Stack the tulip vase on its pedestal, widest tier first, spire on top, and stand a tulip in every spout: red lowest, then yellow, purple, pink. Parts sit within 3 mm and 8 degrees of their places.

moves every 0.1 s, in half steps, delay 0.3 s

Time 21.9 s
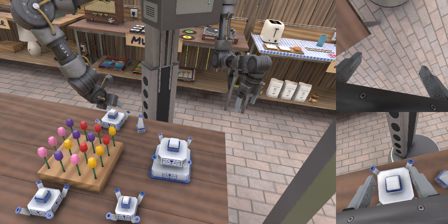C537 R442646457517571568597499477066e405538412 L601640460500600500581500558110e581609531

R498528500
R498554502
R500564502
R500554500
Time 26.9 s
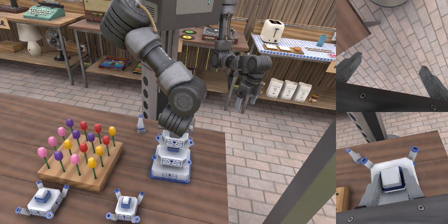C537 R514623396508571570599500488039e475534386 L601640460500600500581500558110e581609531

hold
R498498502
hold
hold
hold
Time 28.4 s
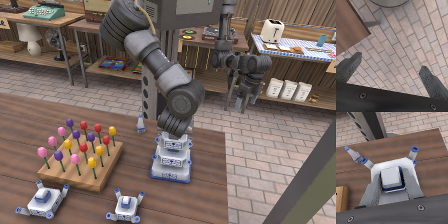C537 R514626396509571570599500488039e475537386 L601640460500600500581500558110e581609531

R500510500
R500508500
R500504502
hold
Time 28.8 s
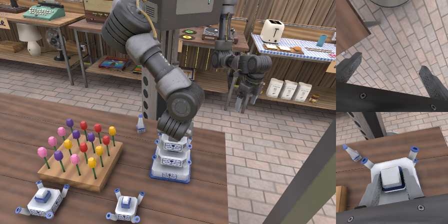C537 R514628396509571570599500488039e476538387 L601640460500600500581500558110e581609531

hold
R500502502500500500526
hold
hold
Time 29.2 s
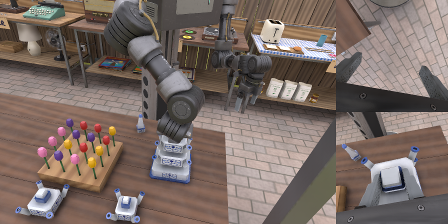C537 R514630396508571570599500488039e477539387 L601640460500600500581500558110e581609531

hold
hold
hold
R498492498
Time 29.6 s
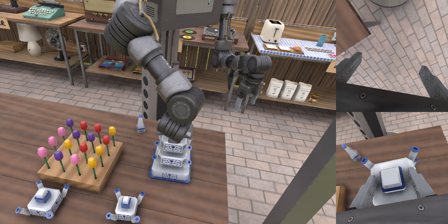C537 R514630396508571570599500488065e477539387 L601640460500600500581500558110e581609531

R497470492
R488450482496500499500
R460450464488500498500
R428468450482500498494e424452492
R409496443476500495500e412464496
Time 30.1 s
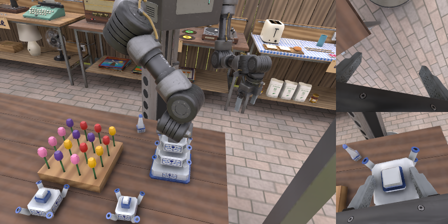C537 R514628396508571570599500488065e476538387 L601640460500600500581500558110e581609531

R399520442473500494500
R397532444473500494500
R397534442472500496500
R399532442470500496500
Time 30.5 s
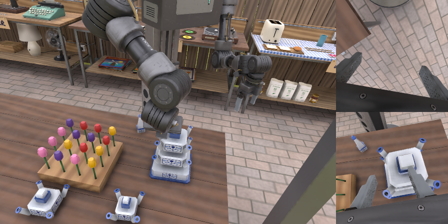C537 R502621387510578562599497488059e463529385 L601640460500600500581500558110e581610531

R399530442470500496500
R397528442470500496500
R395526442470502498500
R395524444468504500500
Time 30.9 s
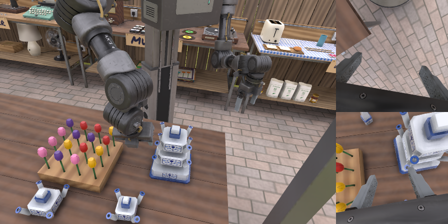C537 R482628376513588546599491489059e446528388 L601640460500600500581500558110e581609531

R393522443467504502500
R394520446467504502500
R390520447467504506500
R388518449464504509500
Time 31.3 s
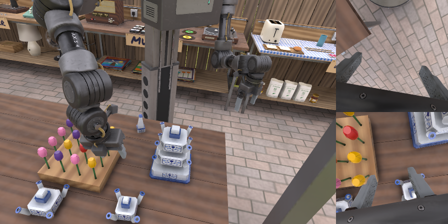C537 R461633365514595527599488490059e431529393 L601640460500600500581500558110e581609531

R385518452464504511500
R385518454464504513500
R386520459464506515500e458500529
R396528462466504516500
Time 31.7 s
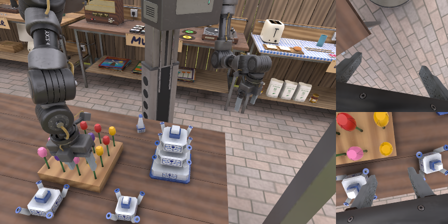C537 R439637355511599505599489491059e419529399 L601640460500600500581500558110e581609531

R413536468470504514500
R446544481481502510500
R473542492
R494528497
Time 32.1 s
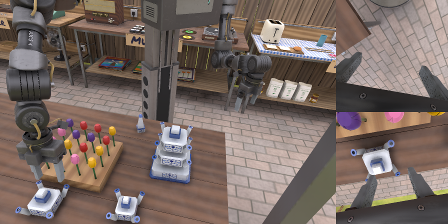C537 R417642347501598481599497489059e411530405 L601640460500600500581500558110e581609531

hold
hold
hold
hold
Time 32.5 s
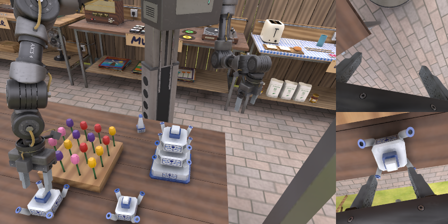C537 R409649344497596473599500489059e412535405 L601640460500600500581500558110e581609531

R500528502
R502554500
R502564502
R502554500
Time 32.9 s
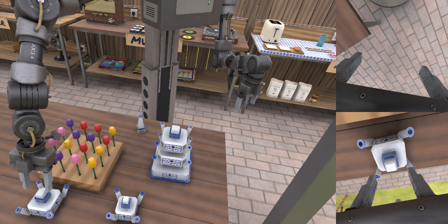C537 R410649344497596473599500489059e412535405 L601640460500600500581500558110e581609531

R500532502
hold
hold
R500498500498500500467
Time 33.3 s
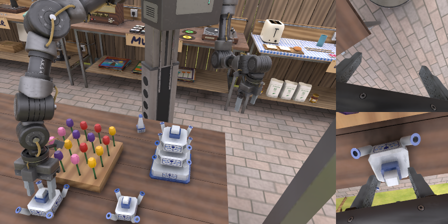C537 R410660344497596473599500489059e418544404 L601640460500600500581500558110e581609531

hold
hold
hold
hold
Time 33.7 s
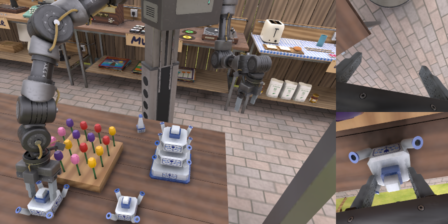C537 R410662344497596473599500489059e418546404 L601640460500600500581500558110e581609531

hold
hold
hold
R500496500500500502490
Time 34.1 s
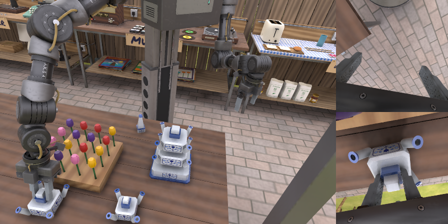C537 R410662344497596472599499489034e418546404 L601640460500600500581500558110e581609531

R500478500
R500456500500500500500
R504430501
R510414503500496500500e458430511
R525402507500490498500e453426516
R541400511500482498500
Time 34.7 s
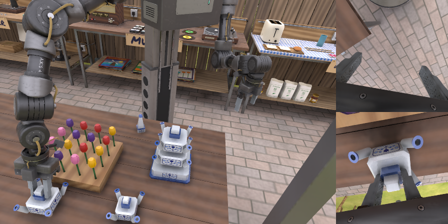C537 R410657344497596472599500489033e416542404 L601640460500600500581500558110e581609531

R562410516502474498500
R580424519502466498500
R592442522501462496500
R594454525501460496500
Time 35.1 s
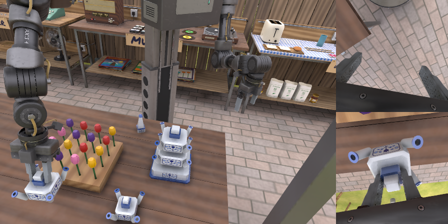C537 R415638346500596472600500497033e407528408 L601640460500600500581500558110e581609531

R597462527501460496500
R599464529500460498500
R601464532500460498500
R600464534500460498500
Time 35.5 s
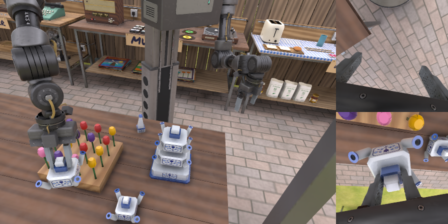C537 R432627350508596474597498522033e402523411 L601640460500600500581500558110e581609531

R604466536500460498500
R606466538500460498500
R603468542500460500500e530488474
R603468546498460500500e532486472
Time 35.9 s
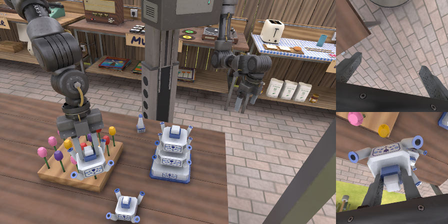C537 R452621356516596478588497548033e404522410 L601640460500600500581500558110e581609531

R602466550498460500500e538484469
R602466554498460500500
R597464557498460500500
R595466561498460500500
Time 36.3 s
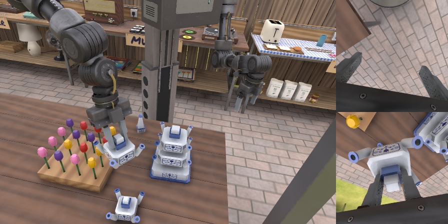C537 R473615364522596482571497570033e409520405 L601640460500600500581500558110e581609531

R590464564500460502500
R588462566500460502500
R584458568500460500500e563476470
R579462571498460500500
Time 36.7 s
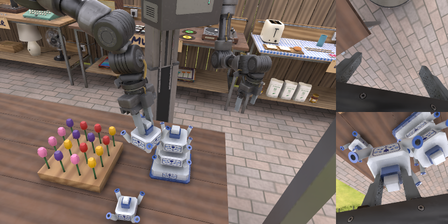C537 R492608375526596487550499587033e418518399 L601640460500600500581500558110e581609531

R570484568498462502500
R559508560500468502500
R537532537500480500500
R516540516
